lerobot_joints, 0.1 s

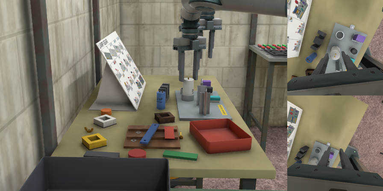R joints 100 70 -96 135 -86 89 -40, 423 -341 167, 0 0 -100, -97 -26 0, 38. L joints 98 -5 -104 90 -83 75 -150, 513 -157 108, 0 0 -100, -89 -46 0, 55. Torso joints 737. Base. Camera 645 1239 454, 4 -96 -29, -100 -4 0
{"right_j1.pos": 99.5, "right_j2.pos": 69.8, "right_j3.pos": -96.3, "right_j4.pos": 135.0, "right_j5.pos": -86.0, "right_j6.pos": 89.4, "right_j7.pos": -39.7, "right_grip.pos": 29, "left_j1.pos": 97.5, "left_j2.pos": -4.7, "left_j3.pos": -104.2, "left_j4.pos": 90.1, "left_j5.pos": -82.7, "left_j6.pos": 75.3, "left_j7.pos": -149.8, "left_grip.pos": 43, "t1.pos": 737.0, "forward.pos": 0.0, "left.pos": 0.0, "turn_left.pos": 0.0}

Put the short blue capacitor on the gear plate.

{"right_j1.pos": 99.2, "right_j2.pos": 67.7, "right_j3.pos": -96.2, "right_j4.pos": 134.0, "right_j5.pos": -86.1, "right_j6.pos": 89.1, "right_j7.pos": -38.6, "right_grip.pos": 34, "left_j1.pos": 99.8, "left_j2.pos": -2.4, "left_j3.pos": -102.5, "left_j4.pos": 91.6, "left_j5.pos": -80.7, "left_j6.pos": 77.1, "left_j7.pos": -149.4, "left_grip.pos": 43, "t1.pos": 737.0, "forward.pos": 0.1, "left.pos": 0.0, "turn_left.pos": 0.0}
